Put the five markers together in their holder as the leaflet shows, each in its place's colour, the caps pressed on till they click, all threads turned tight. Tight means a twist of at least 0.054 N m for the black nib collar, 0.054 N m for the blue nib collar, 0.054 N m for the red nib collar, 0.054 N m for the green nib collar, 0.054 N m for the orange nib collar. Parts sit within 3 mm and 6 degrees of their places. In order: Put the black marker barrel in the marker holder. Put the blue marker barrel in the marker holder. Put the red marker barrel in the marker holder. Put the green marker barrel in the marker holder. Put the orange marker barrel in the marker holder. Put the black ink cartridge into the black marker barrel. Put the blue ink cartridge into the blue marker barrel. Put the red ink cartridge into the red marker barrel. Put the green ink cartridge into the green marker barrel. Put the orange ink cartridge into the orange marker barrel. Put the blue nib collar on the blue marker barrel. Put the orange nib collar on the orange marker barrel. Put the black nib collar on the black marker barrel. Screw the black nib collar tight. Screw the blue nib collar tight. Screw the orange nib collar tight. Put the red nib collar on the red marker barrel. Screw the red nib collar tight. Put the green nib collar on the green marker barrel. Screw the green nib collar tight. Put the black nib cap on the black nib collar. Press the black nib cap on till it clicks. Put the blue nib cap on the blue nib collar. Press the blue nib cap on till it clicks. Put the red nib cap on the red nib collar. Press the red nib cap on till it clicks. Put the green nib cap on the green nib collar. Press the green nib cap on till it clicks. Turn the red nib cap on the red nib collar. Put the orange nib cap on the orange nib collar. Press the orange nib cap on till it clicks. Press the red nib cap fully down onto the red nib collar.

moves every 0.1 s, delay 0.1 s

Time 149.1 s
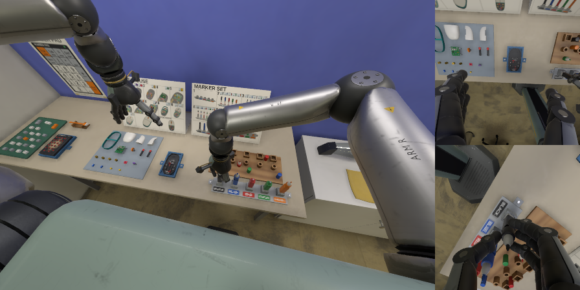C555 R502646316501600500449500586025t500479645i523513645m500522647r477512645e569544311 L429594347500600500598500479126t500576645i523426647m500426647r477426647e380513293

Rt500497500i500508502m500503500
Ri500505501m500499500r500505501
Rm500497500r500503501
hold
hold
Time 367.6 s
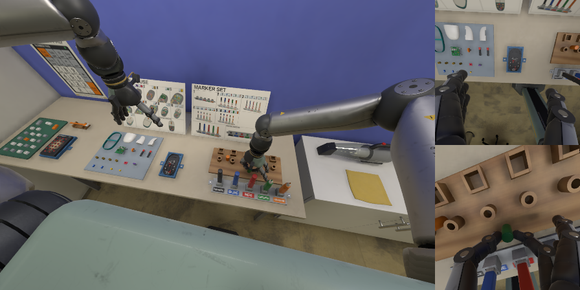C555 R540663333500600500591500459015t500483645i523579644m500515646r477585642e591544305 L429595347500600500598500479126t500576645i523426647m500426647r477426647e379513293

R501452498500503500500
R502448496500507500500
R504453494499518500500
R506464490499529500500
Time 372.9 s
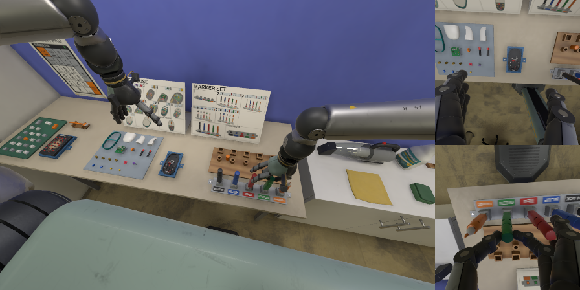C555 R554638309500600500401500515015t500483645i523578645m500515646r477582644e617533287 L429594347500600500598500479126t500576645i523426647m500426647r477426647e379513293

Rt500506498m500491497
Rt500501500m500499500
Rt500499500m500501500
hold
Rt500499500
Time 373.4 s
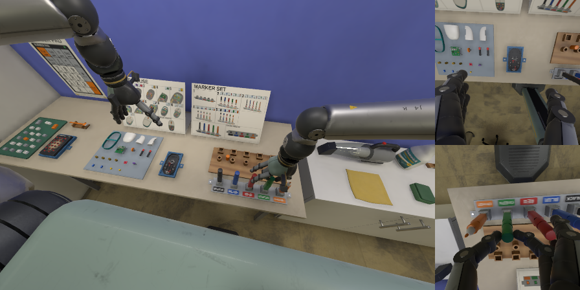C555 R555638309500600500401500515018t500482645i523578645m500517647r477582644e617533287 L429594347500600500598500479126t500576645i523426647m500426647r477426647e379513294

Rt500499500m500501500
Rt500496500m500503500
Rm500503500
Rt500498500i500505498r500504498
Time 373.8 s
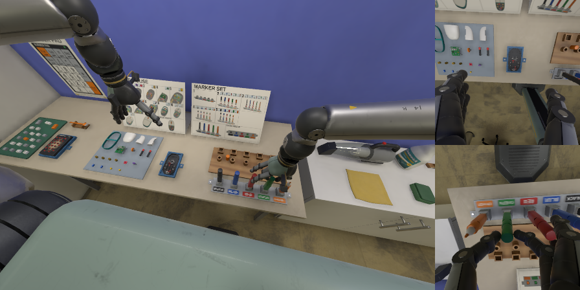C555 R555638309500600500401500515022t500479645i523578645m500519647r477582644e617533287 L429594347500600500598500479126t500576645i523426647m500426647r477426647e379513293

Ri500514492r500511493
R500497498i500514492r500511493
R500493498i500513491r500510493
R501489499i500513491r500510493
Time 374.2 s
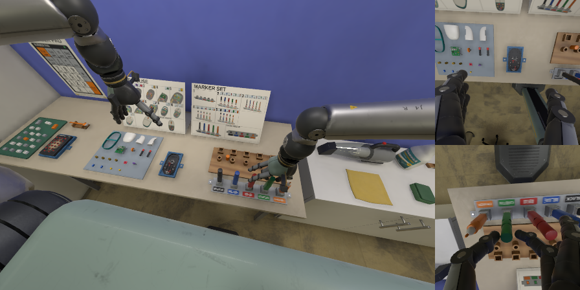C555 R554638309500600500401500515024t500478645i523590639m500520647r477592638e617533287 L429594347500600500598500479126t500576645i523426647m500426647r477426647e379513293

R501486499i500510492r500509493
R500487498t500504500i500507494m500496500r500507494
Rt500506500m500495500
R499498498m500495500r500502498
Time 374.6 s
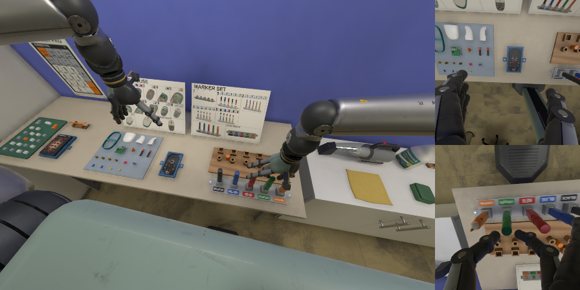C555 R554633309500600500401500515021t500479645i523601630m500518647r477601630e618530286 L429594347500600500598500479126t500576645i523426647m500426647r477426647e379513293

Rt500506500m500494500
Rt500506500m500495500
R501500499t500506500m500494500
Rt500506500m500494500
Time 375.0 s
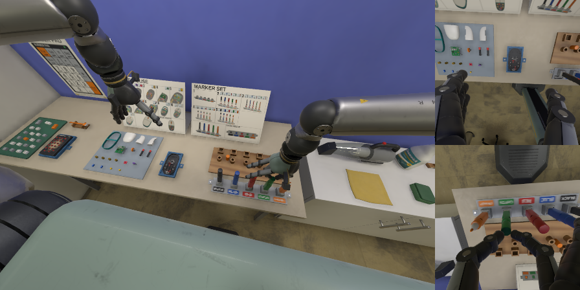C555 R554633309500600500401500515008t500486645i523602629m500512647r477601631e617530286 L429594347500600500598500479126t500576645i523426647m500426647r477426647e379513293

Rt500506500m500494500
Rt500506500m500494500
R500500499t500505498i500499501m500492497r500501499
R500503499t500511495i500497503m500483492r500499501
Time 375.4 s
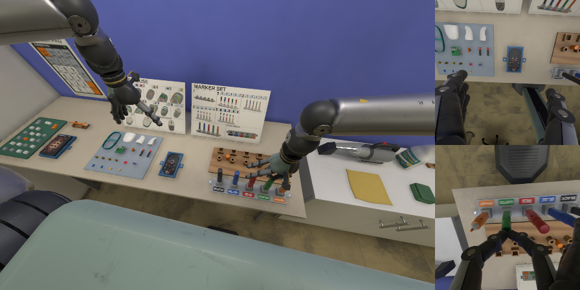C555 R554633309500600500401500515000t500492646i523602629m500507648r477600631e617530286 L429594347500600500598500479126t500576645i523426647m500426647r477426647e379513293

R501505499t500507497i500494505m500490495r500493506
R501505499t500504499i500494505m500494498r500494505
R501506498t500506498i500494505m500491496r500497502
R501508498t500511495i500494505m500483491r500499500
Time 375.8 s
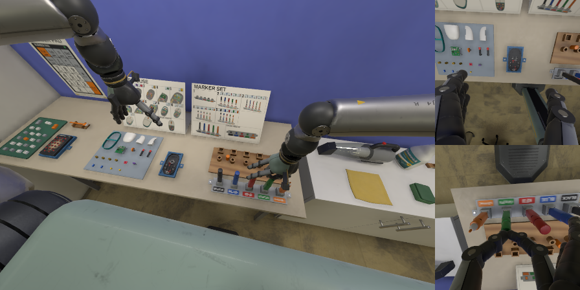C555 R554634309500600500401500515000t500493645i523597634m500506647r477595636e617531287 L429594347500600500598500479126t500576645i523426647m500426647r477426647e379513294

R501510498t500516492i500493505m500475486r500498501
R501512499500500500500i500493504r500499501
R502500499i500494504r500499500
Ri500493504
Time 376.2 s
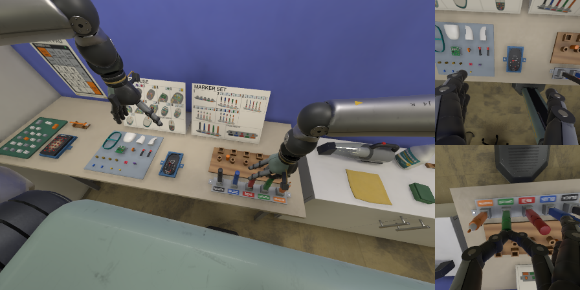C555 R554634310500600500401500515000t500494644i523589640m500505646r477589640e617532288 L429594348500600501598500479126t500576645i523426647m500426647r477426647e380513294

R501501499i500493504
Rr500495503
Ri500496502r500493504
Ri500497501r500493504
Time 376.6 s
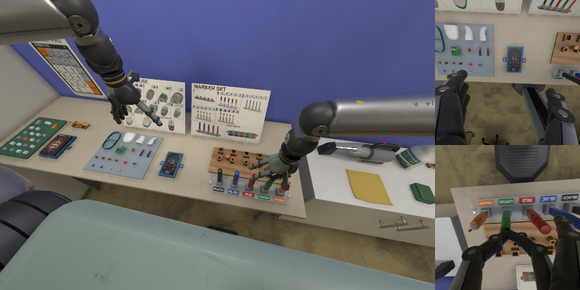C555 R554634309500600500401500515000t500494644i523581644m500505646r477585642e617531287 L429594347500600500598500479126t500576645i523426647m500426647r477426647e379513294

Ri500497501
R501496498500501500500t500512494i500501499m500479489r500499500
R500489498t500500498i500511494m500494495r500509495
R495484500500506500500t500487500i500519489m500511499r500515491
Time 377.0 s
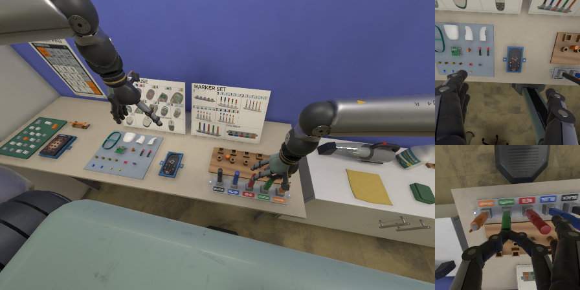C555 R554632309500600500401500516000t500493644i523582643m500505646r477584642e617530286 L429594347500600500598500479126t500576645i523426647m500426647r477426647e379513293

R486482501500515500500t500484500i500516489m500517500r500515490e489487506
R477487502500523500500t500485501i500512491r500510492e478482513
R471495504500529500500e471488519
R472503504500529500500r500504496e474500520
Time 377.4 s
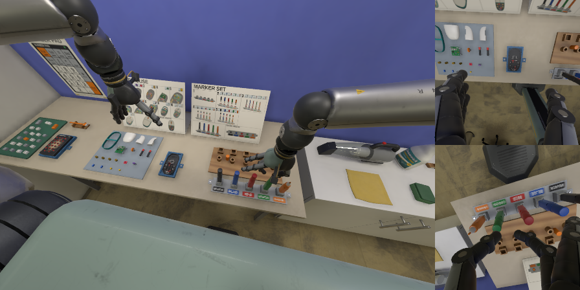C555 R547627310500600500408500540023t500479645i523597634m500520646r477596635e612525289 L429594347500600500598500479126t500576645i523426647m500426647r477426647e379513294

R476507503500525500500e480507517
R484508502501518501500i500504496r500505496e485509512
R492509500501510501500
R497507498501505500500r500503497
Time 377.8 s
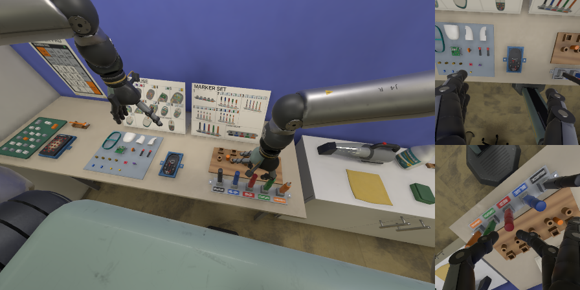C555 R538630311500600500426500568029t500476645i523599632m500522646r477597634e604527296 L429594347500600500598500479126t500576645i523426647m500426647r477426647e380513293

R499503498500502500500i500502498r500504496
hold
hold
Ri500502498
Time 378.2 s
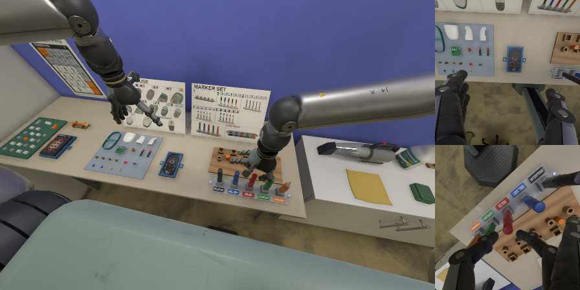C555 R537632311500600500428500570029t500476645i523598633m500522646r477602629e602528297 L429594347500600500598500479126t500576645i523426647m500426647r477426647e379513293

R501502499i500505496
R501505499
R501509499
R500512499
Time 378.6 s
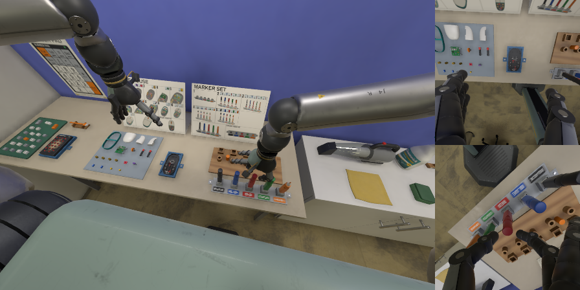C555 R537633312500600500428500570029t500476645i523600631m500522646r477602629e602529297 L429594347500600500598500479126t500576645i523426647m500426647r477426647e379513293

R500512499i500502498
R501509499
R502505499
Ri500503498
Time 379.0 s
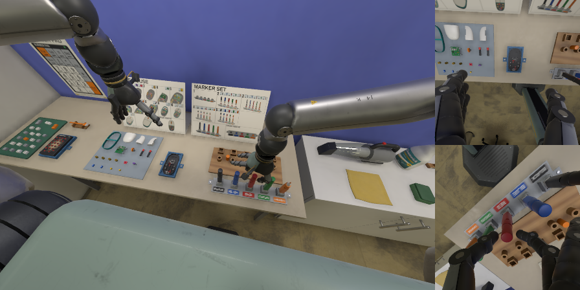C555 R537638311500600500428500570029t500476645i523601631m500522646r477602629e602533299 L429594347500600500598500479126t500576645i523426647m500426647r477426647e379513293

hold
Rt500502500i500502498m500499500
Rt500505500m500495500
Rt500505500
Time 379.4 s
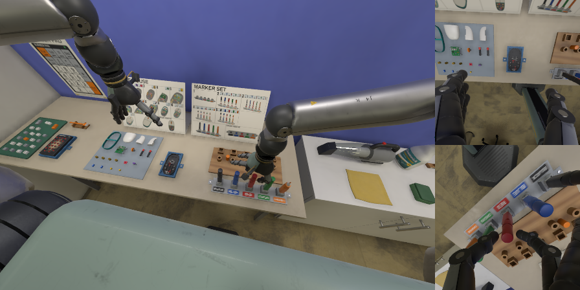C555 R537638312500600500428500570026t500477645i523603629m500521646r477602629e602533299 L429594347500600500598500479126t500576645i523426647m500426647r477426647e379513293

Rt500505500m500495500
Rt500505500m500495500
Rt500505500m500495500
Rt500502499i500499501m500498499
Rt500505498i500497503m500492497r500497503
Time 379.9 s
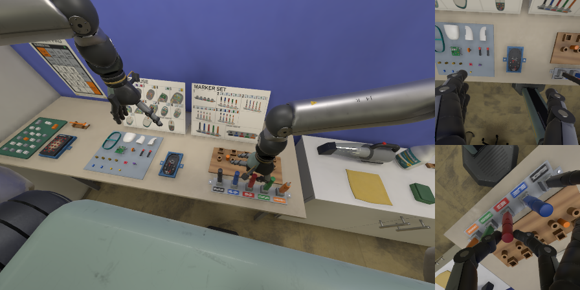C555 R537638312500600500428500570017t500482645i523603629m500517647r477602629e602533299 L429594347500600500598500479126t500576645i523426647m500426647r477426647e379513293

Rt500509496i500494505m500486494r500495504
Rt500510496i500494505m500484493r500494505
Rt500510496i500494505m500484493r500494505
Ri500494505m500484494r500494505
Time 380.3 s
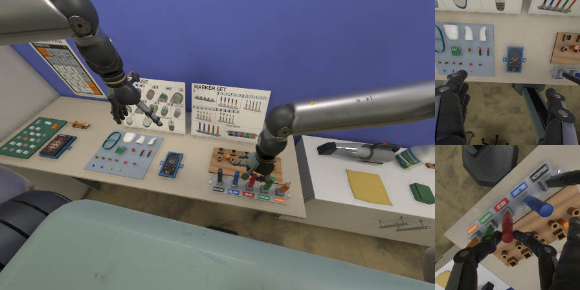C555 R537638312500600500428500570015t500483645i523597633m500515646r477597633e602533299 L429594347500600500598500479126t500576645i523426647m500426647r477426647e379513293

R500499498i500494505r500493505
Ri500493505r500493504
Ri500496503r500493504
Rt500510496r500493504
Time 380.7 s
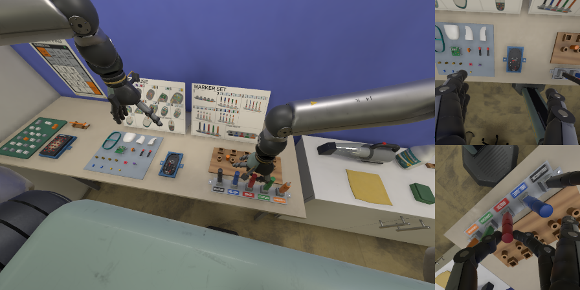C555 R537638311500600500428500570014t500483645i523590639m500515646r477589639e602533299 L429594347500600500598500479126t500576645i523426647m500426647r477426647e379513293

R501499500i500499501r500493504
R501499501r500493504
R501499501r500494503
R501500501
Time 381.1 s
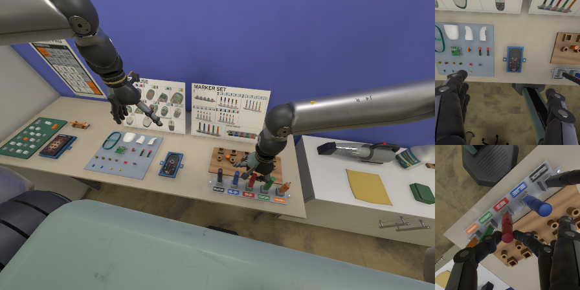C555 R537638312500600500428500570014t500483644i523589640m500515646r477581644e602533299 L429594347500600500598500479126t500576645i523426647m500426647r477426647e379513293

hold
R501499500
hold
R501499499
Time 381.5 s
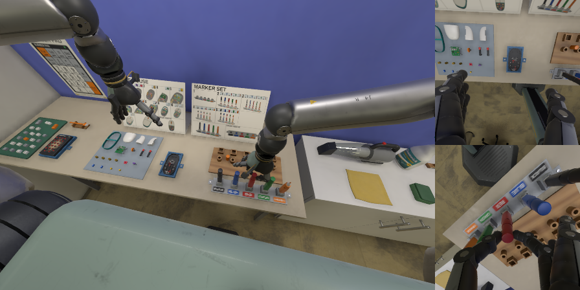C555 R537638313500600500428500570014t500483644i523589640m500515646r477579645e601533299 L429594347500600500598500479126t500576645i523426647m500426647r477426647e379513293

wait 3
R501499500
hold
R501499500
R501499500
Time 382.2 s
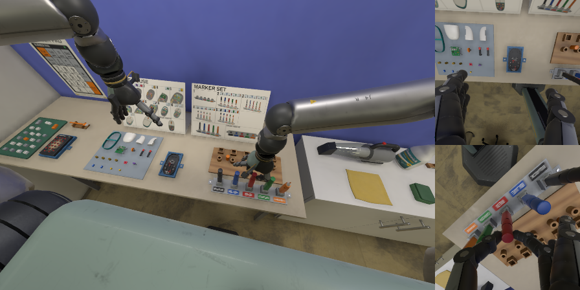C555 R537638313500600500428500570014t500483644i523589640m500515646r477579645e602533299 L429594347500600500598500479126t500576645i523426647m500426647r477426647e379513293

R501498500
R501497499
R501496499
R501496499
hold
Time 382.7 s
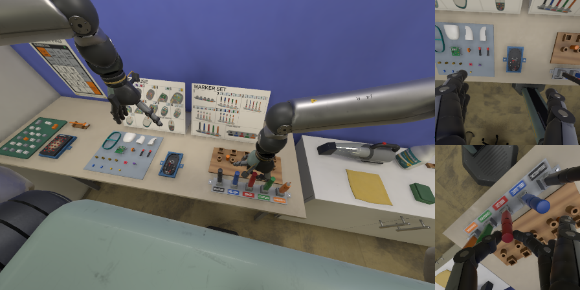C555 R537638313500600500428500570014t500483644i523589640m500515646r477579645e602533298 L429594347500600500598500479126t500576645i523426647m500426647r477426647e379513293

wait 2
R500499498t500515494i500501499m500476489r500501500
R500499496t500520491m500470484
R500500495i500499500r500499500
R500501495i500497502r500499500
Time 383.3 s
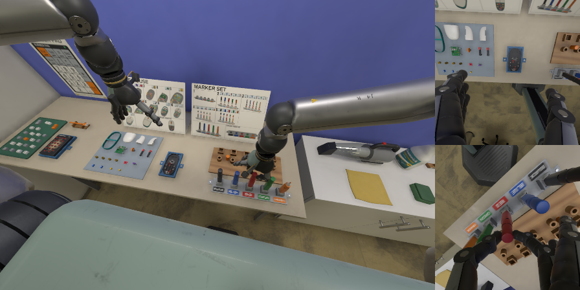C555 R537637313500600500428500570013t500483644i523589640m500515646r477580645e602532298 L429594347500600500598500479126t500576645i523426647m500426647r477426647e379513293

R500502495500503500500t500520491i500495503m500470484r500499500
R501502497501507500500i500495503
R501502499501510500500i500498501
R501502499500512500500i500498501e499501501
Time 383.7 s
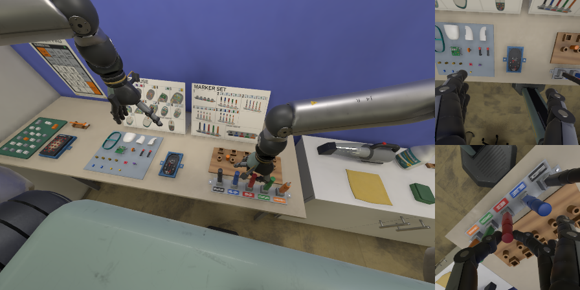C555 R537638312500600500432500573013t500484644i523585642m500515646r477578645e602533299 L429594347500600500598500479126t500576645i523426647m500426647r477426647e379513293

R501501498500512500500
R501501498500511500500
R501502499500511500500
R501503499500512500500
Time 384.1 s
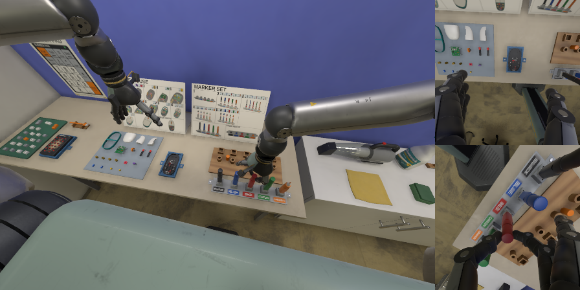C555 R537639312500600501445500584013t500484644i523583643m500515646r477578645e602534299 L429594347500600500598500479126t500576645i523426647m500426647r477426647e379513294

R501503499500512501500
R501504498500511501500
R501504498500508500500
hold
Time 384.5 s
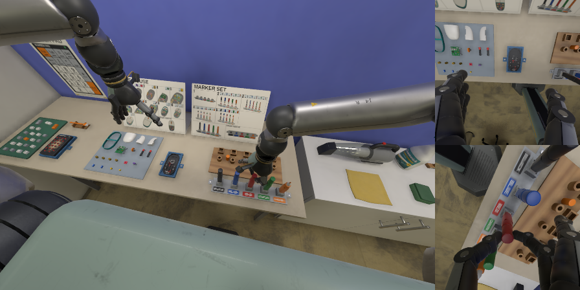C555 R537639312499600501460499592013t500484644i523583643m500515646r477578645e603535299 L429594347500600500598500479126t500576645i523426647m500426647r477426647e379513294

hold
Rt500521490i500499500m500469483
R501505498499502500500m500468482
R501506498499505500500i500498501
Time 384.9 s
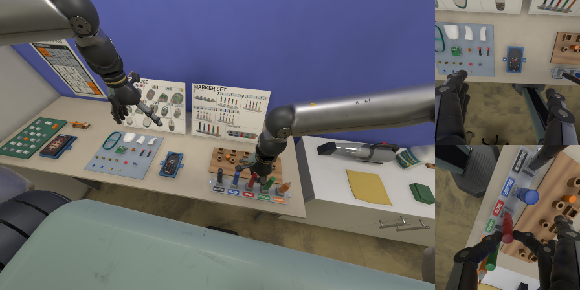C555 R537639312500600501463499593013t500484644i523582644m500515646r477578645e603536299 L429594347500600500598500479126t500576645i523426647m500426647r477426647e380513294

R501507498500506500500i500497501
R501507498500506500500
R501508498500506500500
R501509498500506500500t500522490i500498501m500468483
